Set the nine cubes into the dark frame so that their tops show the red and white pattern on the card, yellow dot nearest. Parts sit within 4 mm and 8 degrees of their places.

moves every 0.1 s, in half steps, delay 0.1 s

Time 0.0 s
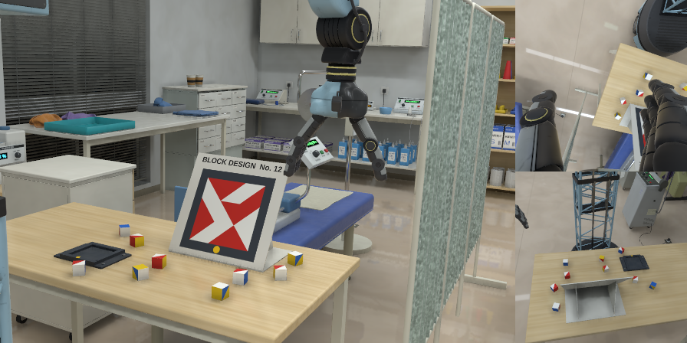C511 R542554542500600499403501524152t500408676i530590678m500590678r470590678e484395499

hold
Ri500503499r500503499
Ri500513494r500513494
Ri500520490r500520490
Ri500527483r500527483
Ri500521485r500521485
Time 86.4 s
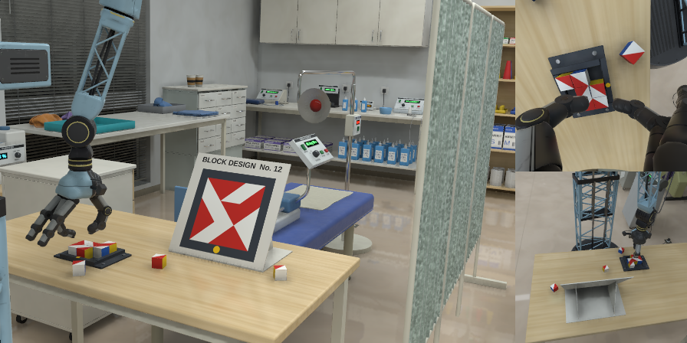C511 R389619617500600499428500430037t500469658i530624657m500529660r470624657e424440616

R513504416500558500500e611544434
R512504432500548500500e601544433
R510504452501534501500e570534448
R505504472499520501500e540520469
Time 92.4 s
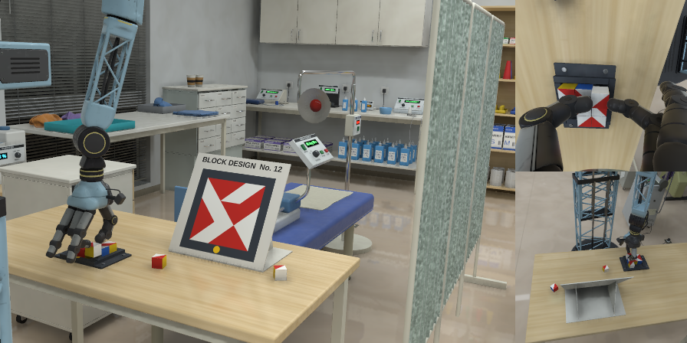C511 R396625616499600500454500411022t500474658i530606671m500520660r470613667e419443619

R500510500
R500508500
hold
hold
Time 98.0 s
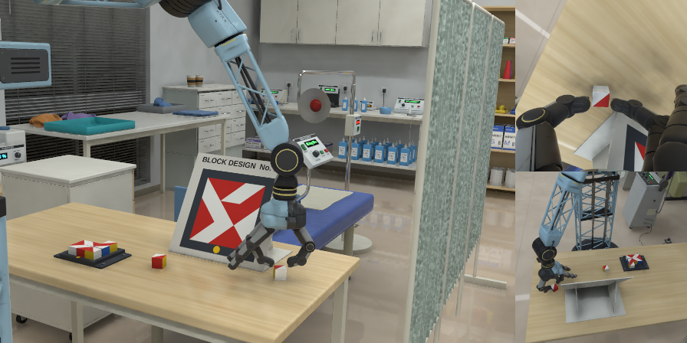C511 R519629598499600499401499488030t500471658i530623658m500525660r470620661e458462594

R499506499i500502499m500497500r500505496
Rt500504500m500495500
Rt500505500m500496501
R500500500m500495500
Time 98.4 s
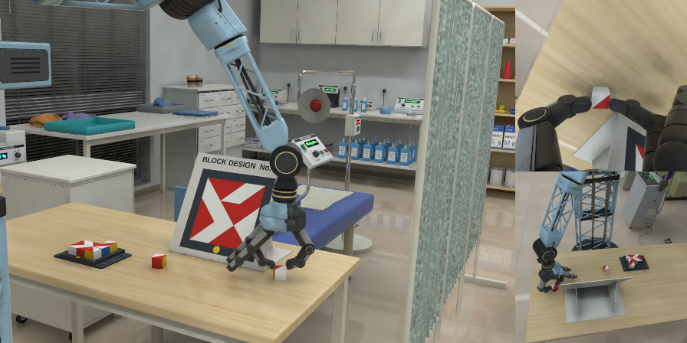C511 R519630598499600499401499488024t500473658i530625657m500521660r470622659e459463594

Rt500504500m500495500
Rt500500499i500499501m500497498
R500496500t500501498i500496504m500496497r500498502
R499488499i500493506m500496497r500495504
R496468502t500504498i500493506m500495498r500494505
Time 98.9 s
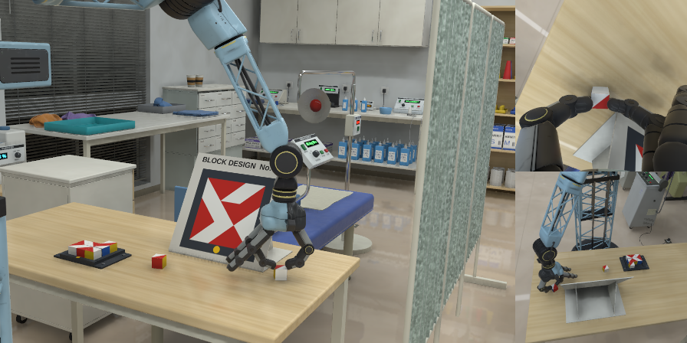C511 R519630598499600499401499488022t500474658i530624658m500520660r470622659e458463594

R487450505500502500500i500494505r500495504
R468440511500506500500i500495504r500498501
R443444517500508500500
R415460527499512501500e457440528
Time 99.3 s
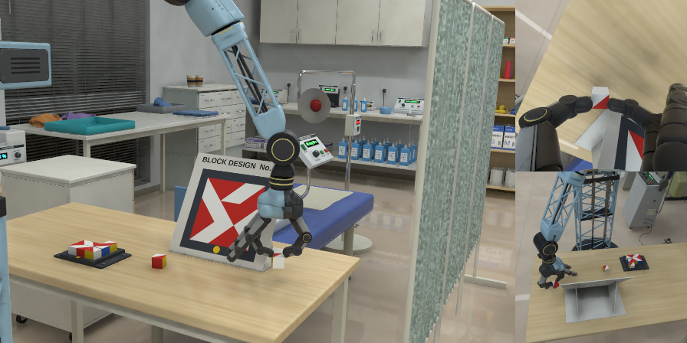C511 R516621599499600500400499490022t500475658i530616665m500520660r470613667e456454595

R394478535499514501500
R380492538499516501500
R373498539499516501500
R371500538499518501500t500503499r500505496e449470531
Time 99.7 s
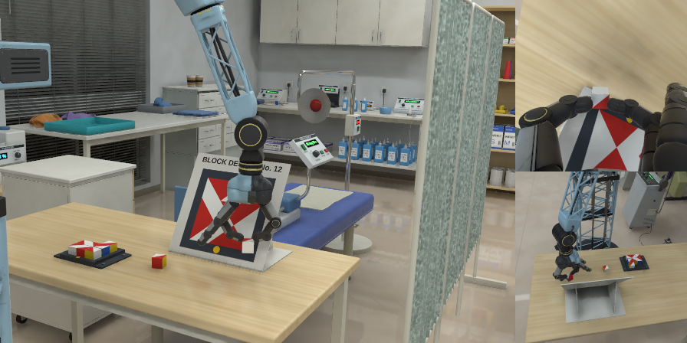C511 R495615606499600500400499500022t500475658i530614666m500520660r470609670e445442602

R373500539501518501500e453472527
R374500538501518501500e449476529
R373500539499516501500e443480532
R373500540499516501500
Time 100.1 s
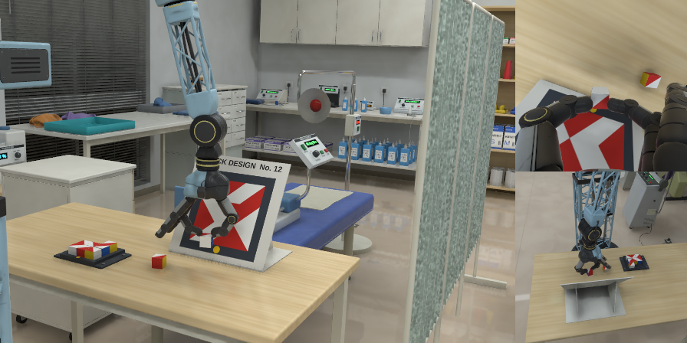C511 R467615614499600501401499514021t500475658i530614666m500520660r470608670e435436608

R374498541499518501500
R374500538499518501500
R371502541501516501500
R372500537501516501500
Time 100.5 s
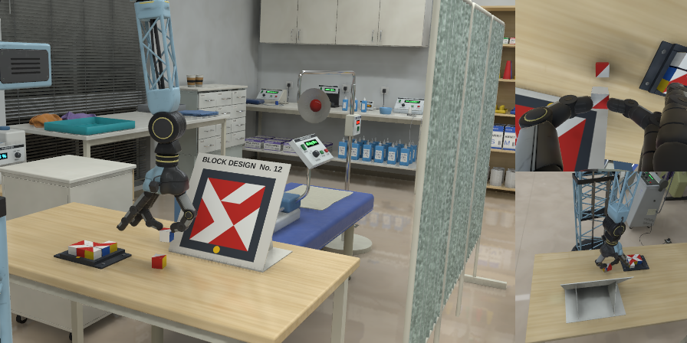C511 R444615621499600500403499525021t500475658i530614666m500519660r470608670e421433615

R377498535499516501500
R377502538499516501500
R381504539500516500500
R409508527501512501500
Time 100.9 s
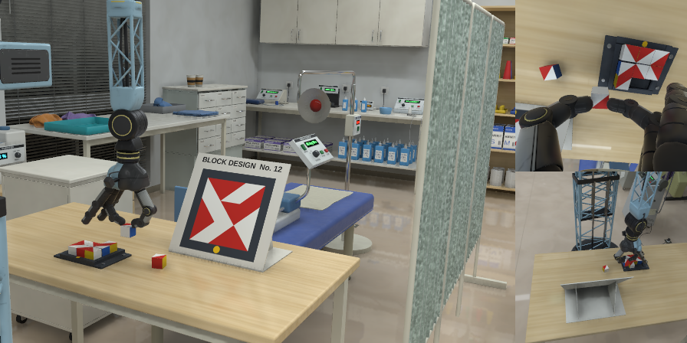C511 R413615631499600500408499538021t500475658i530614666m500519660r470608670e408431620

R433514519501508501500e511520502
R457518514501506501500e510522504
R475516509e511520502
R494510503e515512498
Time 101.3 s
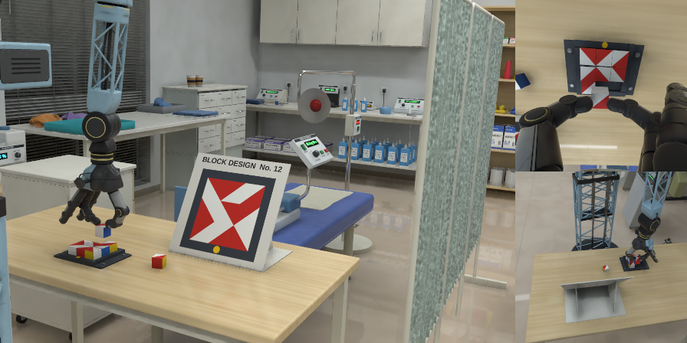C511 R397618635499600501411499545021t500475658i530614666m500519660r470608670e407435622

R503506500e514506497
Re507504498
Re504500498
Re500500500
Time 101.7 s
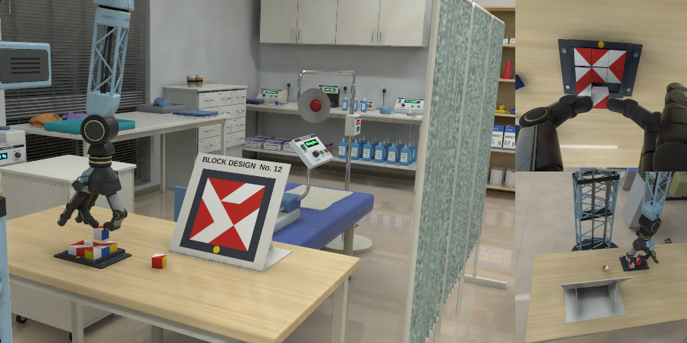C511 R396620636499600501411498546021t500475658i530614666m500519660r470608670e409437622

Re500500500
Re500500500
Re500500500
Re500500500
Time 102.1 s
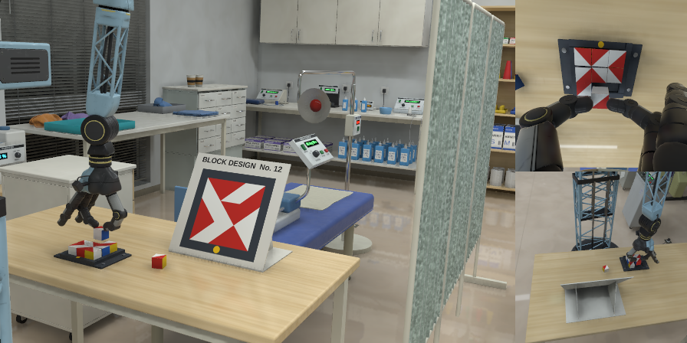C511 R396620636499600501411498545020t500475658i530614666m500519660r470608670e409437622

Re500500500
Re504500498
Re500500500
hold
R497504500
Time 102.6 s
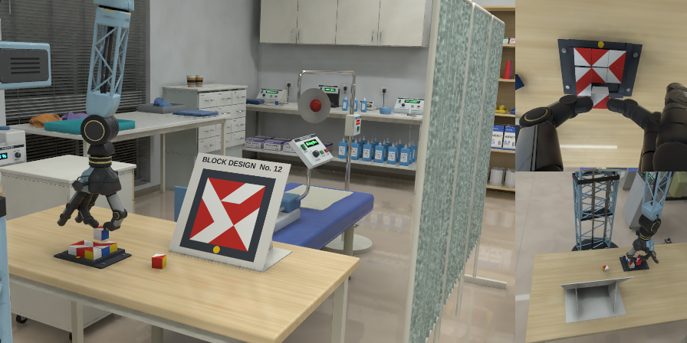C511 R396620635499600501411498545020t500475658i530614666m500519660r470608670e409437622

R497508500500502497500
R499510501
R499510501500500497500
R499510499
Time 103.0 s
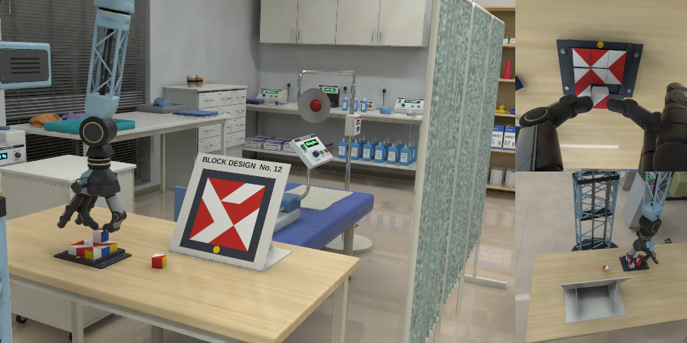C511 R396621636500600501411499546020t500475658i530614666m500519660r470608670e410439622

R500510497
R501508496
R501510493
R501510493
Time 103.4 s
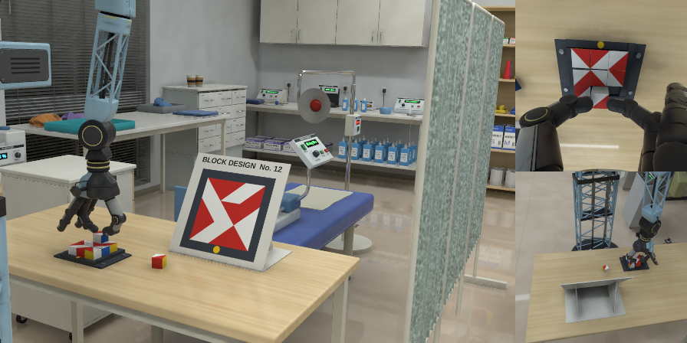C511 R396623635501600501411500546020t500475658i530614666m500519660r470608670e412441622

R501510496
R500508500
R499510499
R500510500
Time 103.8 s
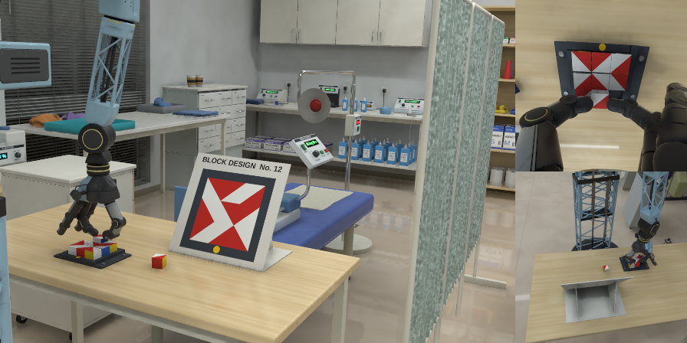C511 R396626634501600501411500546020t500475658i530614666m500519660r470608670e415444621

R501510499
hold
R500502500
hold
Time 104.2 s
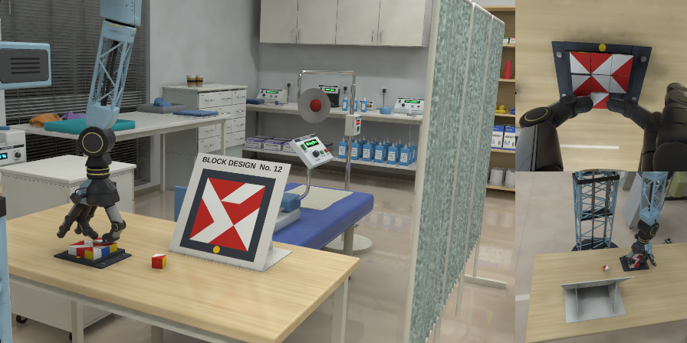C511 R396628634501600501411500546020t500475658i530614666m500518660r470608670e416446621

hold
R500502500m500497499r500505496
Rt500501500m500499500r500502499
R500502500t500499500m500501500r500501500
hold
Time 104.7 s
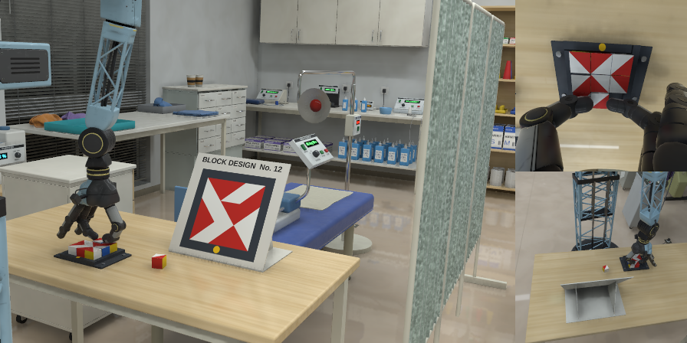C511 R396628634501600501411500546020t500475658i530614666m500518660r470608670e416446621

Rt500498500m500501500
Rt500498500m500502500
Rt500496500m500503500
Rt500492502i500503498m500508500r500506496
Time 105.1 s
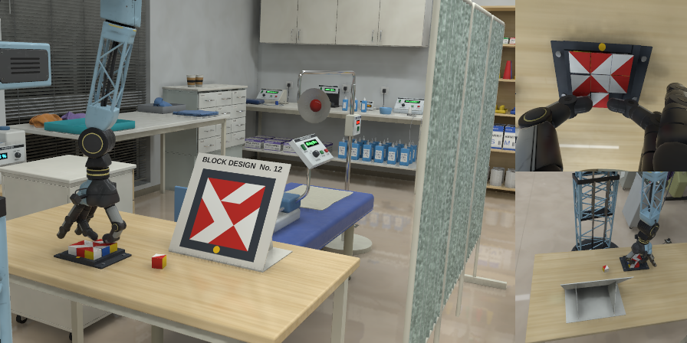C511 R396628634501600501411500546022t500474658i530614666m500520660r470607671e416446621

Rt500490502i500506495m500508500r500511492
R500496500i500507494r500511492
R501488499t500493501i500505496r500506495
R501478499t500497499i500505496r500505495
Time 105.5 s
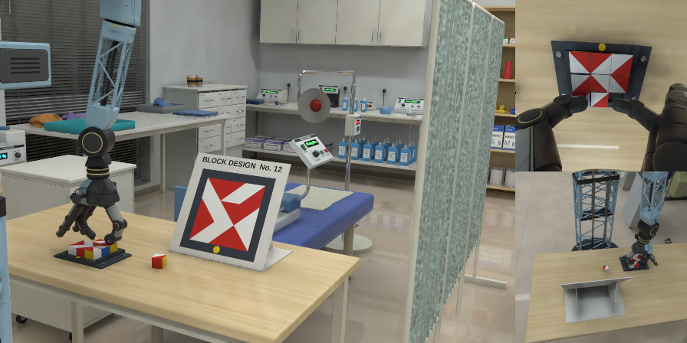C511 R396627634501600501411500546039t500466659i530618663m500528660r470617664e416446621

R506470497t500502499i500505496r500508493
R515466492500498500500t500505499i500504496r500510491
R535470483500494500500i500503497
R557482471499490501500r500505496
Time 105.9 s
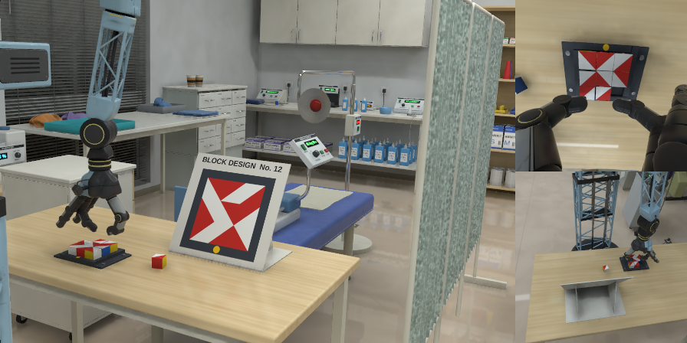C511 R398621633501600501411500545038t500467658i530623659m500528660r470620661e416440620

R575490461499486501500r500503497
R590496453499484501500r500504496
R600500449499482501500r500502498
R604502447500482500500
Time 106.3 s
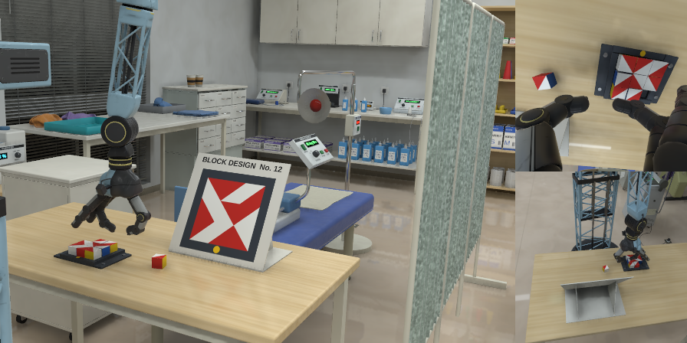C511 R415619624500600501406500535036t500469658i530624657m500528660r470624657e425436614

R597502452501482501500
R589502455501484501500
R570504464500488500500
R546504477500492500500
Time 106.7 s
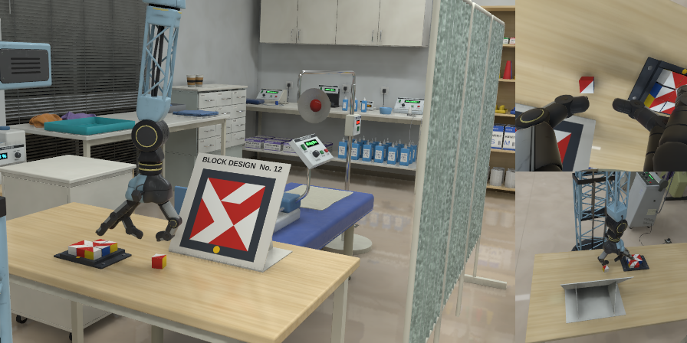C511 R434619615499600501403499523036t500469658i530624657m500528660r470625657e440436604

R525504488
R512502493499498499500
hold
hold
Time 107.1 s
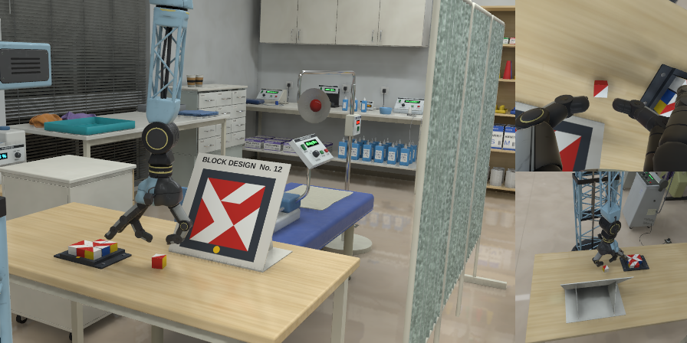C511 R441620612499600501402499519036t500469658i530624657m500528660r470625657e444436601

hold
hold
hold
hold
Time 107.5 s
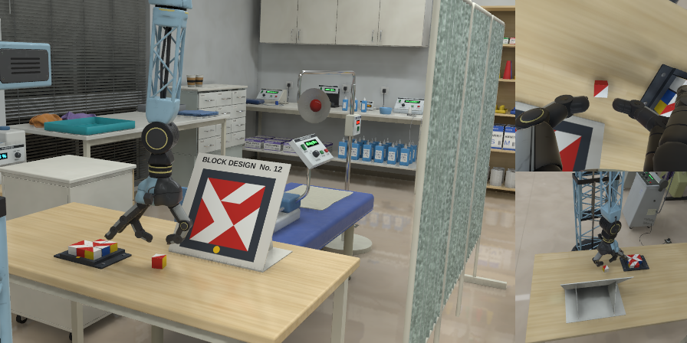C511 R441620612499600500402499519036t500469658i530624657m500528660r470625657e443436602

R500504500
R500512500
R500520500
R500526500t500502500m500498500
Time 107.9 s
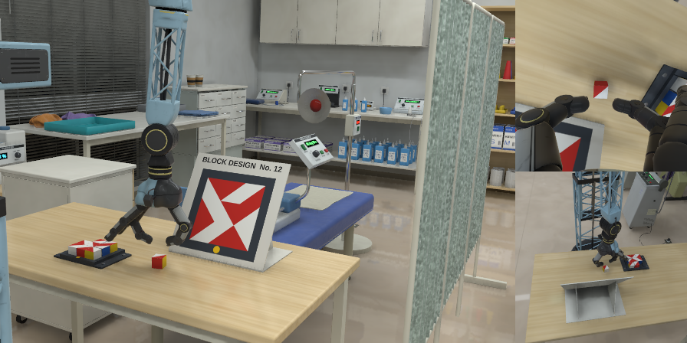C511 R441622612499600500402499519036t500469658i530624657m500528660r470625657e444437602

R500530500t500501500m500499500
R500530500t500502500i500496504m500496499r500495504e510530501
R500524500t500502500i500501500m500497500r500500501e507524501
R500516500t500501500m500499500e507516498
